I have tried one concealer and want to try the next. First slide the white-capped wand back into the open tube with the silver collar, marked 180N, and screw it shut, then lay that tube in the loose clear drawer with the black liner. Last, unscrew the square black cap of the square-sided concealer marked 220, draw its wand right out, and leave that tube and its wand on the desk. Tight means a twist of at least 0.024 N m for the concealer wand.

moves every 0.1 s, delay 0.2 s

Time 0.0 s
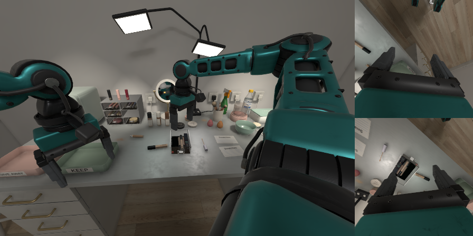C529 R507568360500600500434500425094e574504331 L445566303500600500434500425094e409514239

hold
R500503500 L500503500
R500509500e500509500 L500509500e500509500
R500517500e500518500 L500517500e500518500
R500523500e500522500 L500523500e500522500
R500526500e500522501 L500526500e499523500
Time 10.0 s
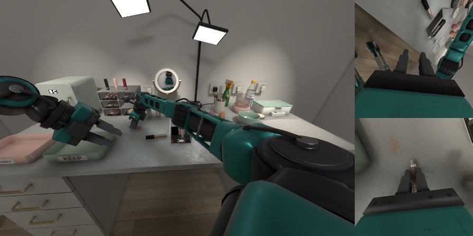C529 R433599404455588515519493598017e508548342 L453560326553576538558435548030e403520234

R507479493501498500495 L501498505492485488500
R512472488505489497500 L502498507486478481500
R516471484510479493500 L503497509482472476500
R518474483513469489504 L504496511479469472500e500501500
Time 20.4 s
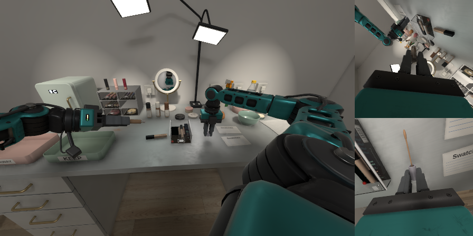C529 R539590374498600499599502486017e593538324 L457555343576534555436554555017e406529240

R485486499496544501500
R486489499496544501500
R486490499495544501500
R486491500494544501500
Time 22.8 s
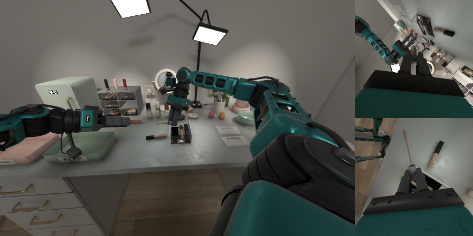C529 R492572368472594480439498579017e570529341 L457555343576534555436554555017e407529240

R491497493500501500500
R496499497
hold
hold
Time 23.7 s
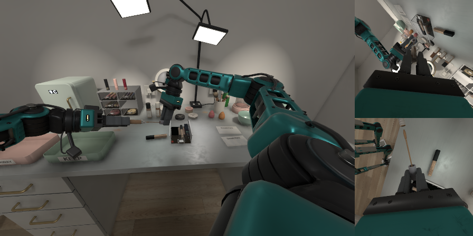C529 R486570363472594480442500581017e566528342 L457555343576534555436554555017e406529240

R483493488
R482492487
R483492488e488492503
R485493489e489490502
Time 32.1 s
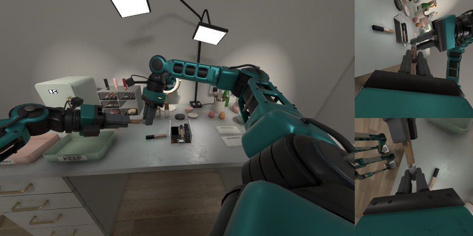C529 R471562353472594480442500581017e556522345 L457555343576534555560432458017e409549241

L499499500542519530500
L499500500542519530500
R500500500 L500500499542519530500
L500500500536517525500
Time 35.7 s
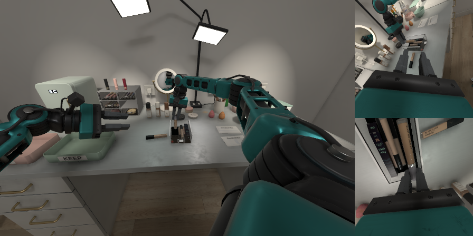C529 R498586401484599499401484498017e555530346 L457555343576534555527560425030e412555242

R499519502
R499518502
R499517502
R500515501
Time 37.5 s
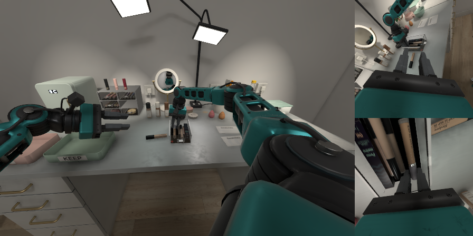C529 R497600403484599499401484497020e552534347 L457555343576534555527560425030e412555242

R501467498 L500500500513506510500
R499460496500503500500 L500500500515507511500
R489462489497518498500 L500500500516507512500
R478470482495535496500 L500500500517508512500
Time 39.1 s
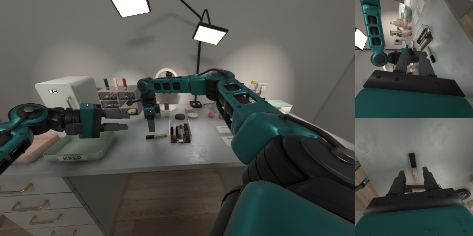C529 R468586379501600500481500598046e535524348 L457555343577534554472594480030e414556243

hold
R507508501500500501495
R515517502500501501500
R519525503500501500495 L500500500
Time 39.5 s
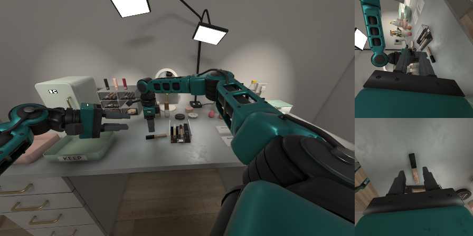C529 R469587379500600500481500598045e536525348 L457555343577534555472594480030e414557243

R518527503500501500495
R512524502
R505517502500501500494
R501510501
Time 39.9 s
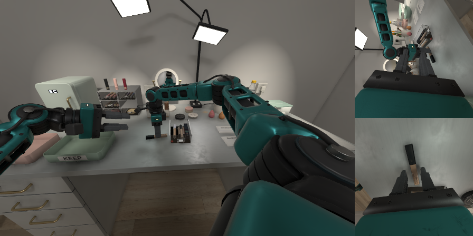C529 R476598380500600500483500599036e542529348 L457555343576534554472594480030e413557242

R500505500
hold
hold
hold
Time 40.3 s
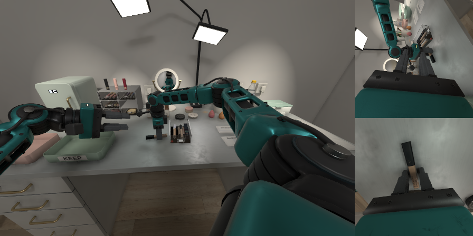C529 R477601380500600500483500599030e542530349 L457555343576534554472594480030e413557242

R500499500500500500495
hold
R500500500
hold
R500500500500500500495
hold
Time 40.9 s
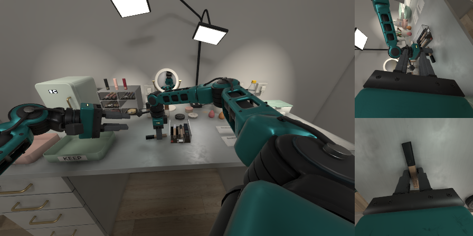C529 R477601380500600500483500599025e542530349 L457555343577534554472594480030e413557242

R500500500500500500495
hold
R500500500500500500495
hold
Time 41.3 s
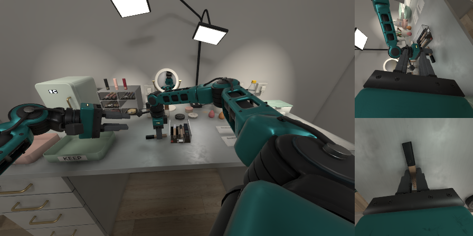C529 R477601380500600500483500599017e542530349 L457555343576534554472594480030e413557242

R500494500500500500495
R501482499
R502469496499498501504e509488498
R504458492497494503500e514485497
R507452484495488508500e523487496
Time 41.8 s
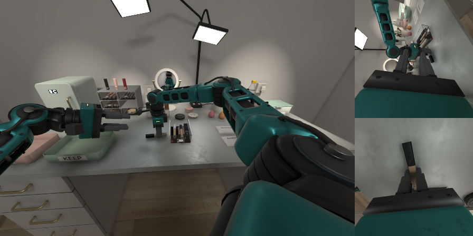C529 R477598380500600500483500599017e542529348 L457555343577534554472594480030e413557242

R509450473493481513500
R504454463492477516500
R493461455493477517500
R482470455495482514500
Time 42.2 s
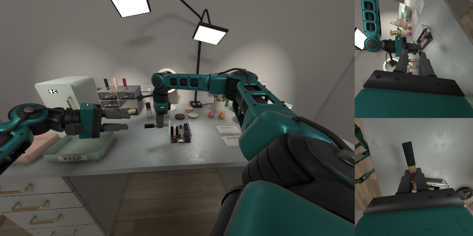C529 R480575371485599491461503592016e557524345 L457555343577534554472594480030e413557242

R474478464497490508500
R473486475498496503500
R479491484
R487495490
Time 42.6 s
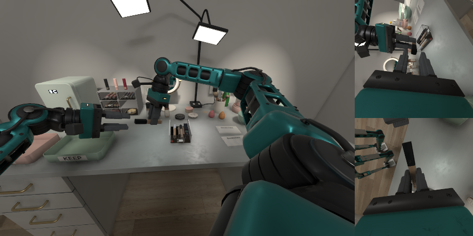C529 R472563354473594481442500581016e556523345 L457555343577534554472594480030e413556242

R493497495e496494500
hold
hold
hold
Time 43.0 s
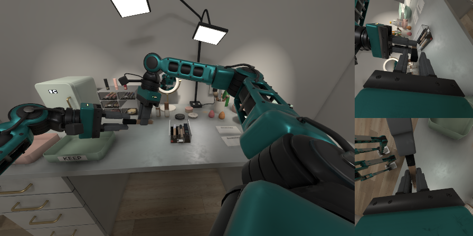C529 R467561350472594480441500581016e553521346 L457555343576534554472594480030e413557242

hold
L500500500500500500497
hold
hold
L500500500501500500497
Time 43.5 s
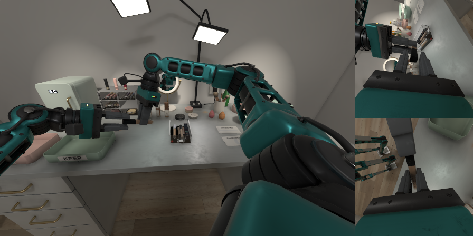C529 R467561350472594480442500581016e553521346 L457555343576534555472594480027e413557242

hold
L500500500500500500497
hold
L500500500500500500497
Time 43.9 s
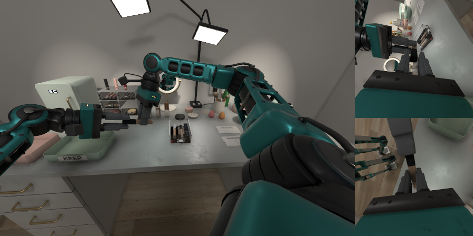C529 R467561350472594480442500581016e553521346 L457555343576534555472594481021e413557242

L500500500
L500500500500500500497
hold
L500500500500500500497
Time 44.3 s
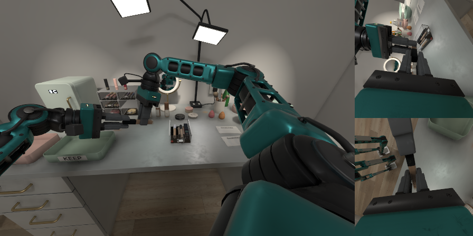C529 R467561350472594480442500581016e553521346 L457555343576534555472594480017e413557242

L500500500497499498500
L500500500484493489500
L500500500470486479500
L500500500462483472500
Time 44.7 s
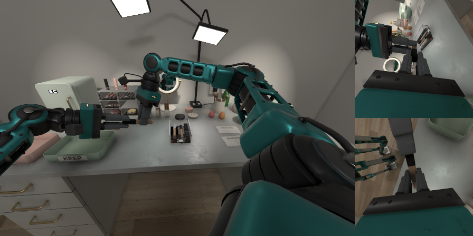C529 R467561350472594480442500581016e553521346 L457555343577534555476594475017e413556242

L500500500458481469500
L500500500456480469500
L500500500456481469500
L500500500456481468500
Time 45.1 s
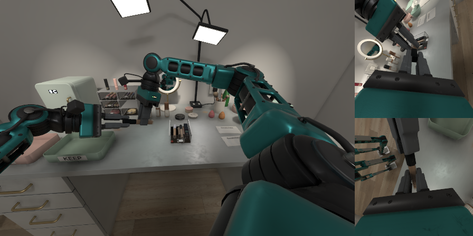C529 R467561350472594480442500581016e553521346 L457555343576534555525563426017e411554241

L500500500455480468500
L501500500455480468500e494488498
L501500500456480468500
R500500500 L501500500456481469500
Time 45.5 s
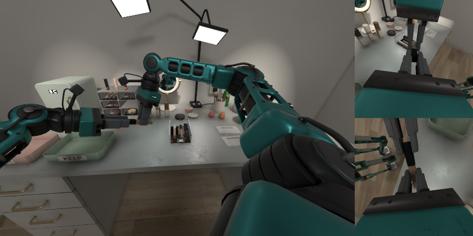C529 R467561350472594480442500581016e553521346 L457555343576534555562485423017e409550241

L501500500456481469500
L501500500456480468500
R500500500 L500500499456480468500
L500500500456481468500
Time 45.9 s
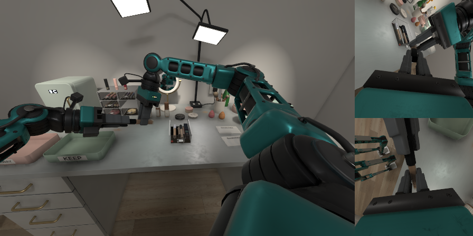C529 R467561350472594480442500581016e553521346 L457555343576534555554419476017e408546240

R500500501 L501500500456481468500
L501500500456481468500
L501500499456481469500
L501500500455481469500
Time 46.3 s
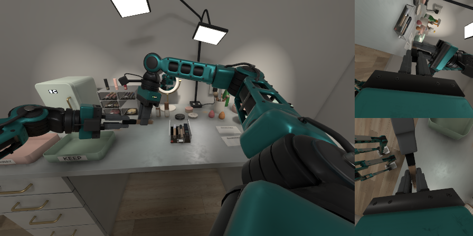C529 R467561350473594480441500581016e553521346 L457555343576534555506412546017e406541240

L501500500456481468500
L501500500459482470500
L500499499465485475513
L500499500479491485500
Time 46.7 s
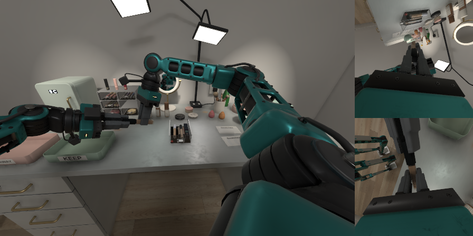C529 R467561350473594480441500581016e553521346 L457555343576534555454468583017e406536240

L501500500493497495500
hold
L499500500502501502500
L499500500515507511500
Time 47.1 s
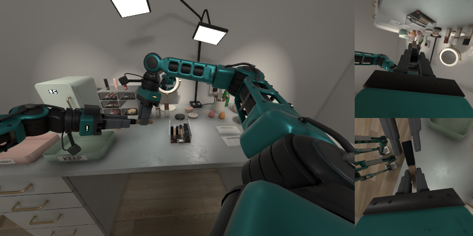C529 R467561350472594480442500581016e553521346 L457555343576534555442500581030e406534240

L500500500530514522500
L500500500539517528500
L500500500543519530500
L500500500544520531500
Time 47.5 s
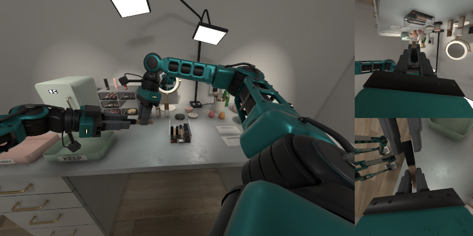C529 R467561350472594480442500581016e553521346 L457554343576534555458462583030e406537240

L500500500544520532500
L500500500544519532500
L500500500544519531500
L500500500544520531500
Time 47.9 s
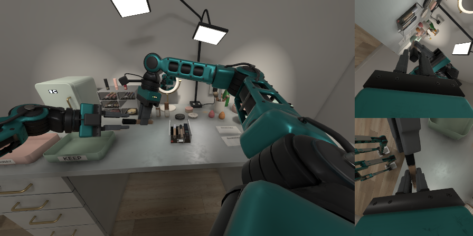C529 R467561350472594480442500581016e553521346 L457554343576534555511410542030e407543240

L500500500544520532500
L500500500544519532500
L500500500544520531500
L500500500544520531500
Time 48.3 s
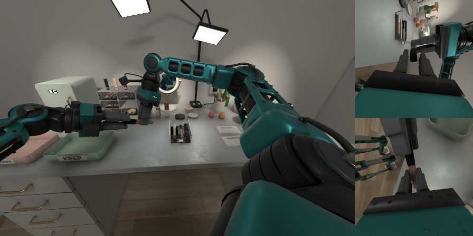C529 R467561350472594480442500581016e553521346 L457555343576534555552417479030e408547240

L500501500544520532500
L500500500544520532500
L500500501544520531500
L500500500544520531500
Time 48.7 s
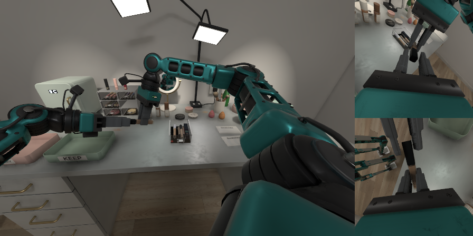C529 R467561350472594480442500581016e553521346 L457555343576535555560492421030e410552241

L501500500545519532500
L501500500545519532500
L500500500543520531500
L499500500540519529500
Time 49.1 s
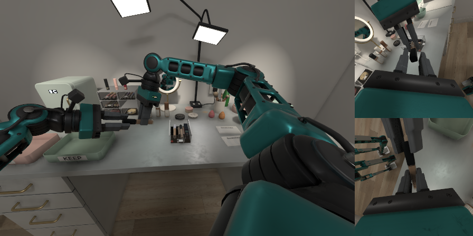C529 R467561350472594480442500581016e553521346 L457555343576534555521568429030e412555242

L500500500536516526500
L501500500522509515500
L500500500507503505500
hold
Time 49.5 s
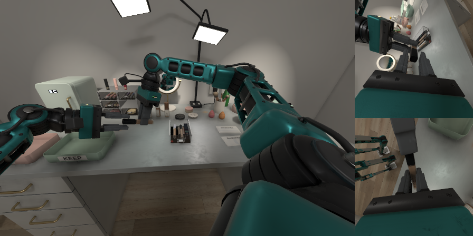C529 R467561350472594480442500581016e553521346 L457555343576534555474594478030e413557242

hold
L501500500500500500497
hold
hold
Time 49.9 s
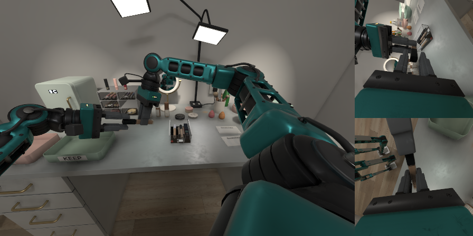C529 R467561350472594480442500581016e553521346 L457555343576534555472594480030e413557242

L500500500500500500497
hold
L500500500500500500497
hold
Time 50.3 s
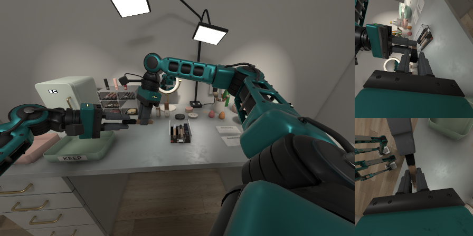C529 R467561350472594480442500581016e553521346 L457555343576534555472594481024e413557242

L500500500500500500497
hold
L500500500500500500497
hold
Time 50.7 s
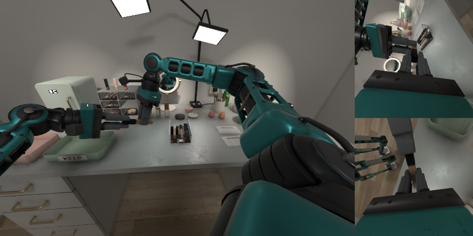C529 R467561350472594480442500581016e553521346 L457555343576534555472594481018e413557242

hold
L500500500497499498500
L500500500484493489500
L500500500470487478500
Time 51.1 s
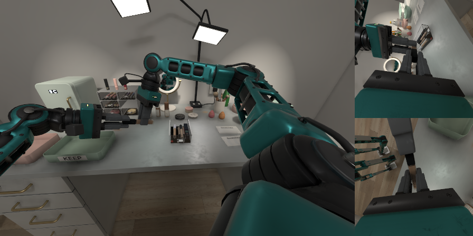C529 R467561350472594480442500581016e553521346 L457555343576534555473594479017e413557242

L500500500462483472500
L500500500458481470500
L500500500456480469500
L500500500455480468500
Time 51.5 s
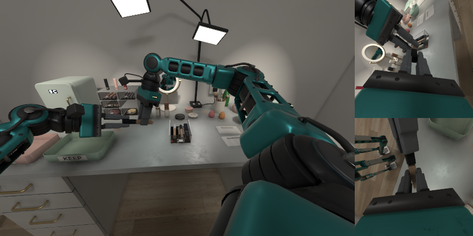C529 R467561350472594480442500581016e553521346 L457555343576534555518570431017e412555242

R501500500 L500500500456480468500
L500500500456480468500e494490498
L500500500456480468500
L499500500456481468500
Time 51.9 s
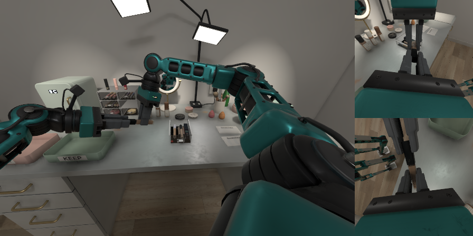C529 R467561350472594480442500581016e553521346 L457555343576534555560496420017e410552241

R500500501 L500500499456481468500
L500500499456480469500
L500500499455481469500
L500500499455481468500
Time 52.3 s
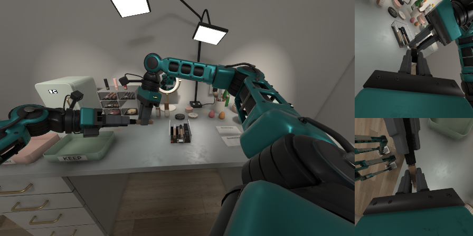C529 R467561350473594480441500581016e553521346 L457555343576534555560431459017e409549241

L500500500456481468500
L500500499456481469500
L501499499456481469500
L501499499456480468500
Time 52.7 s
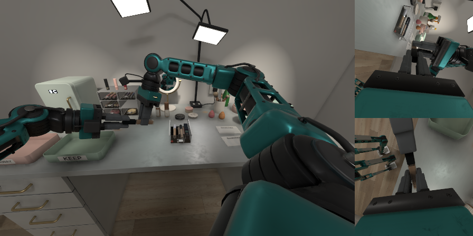C529 R467561350472594480441500581016e553521346 L457555343576534555513409539017e407543240

L501500500456480468500
L501500500456481469500
L500500500459483470500
R501500501 L500500500465485474500
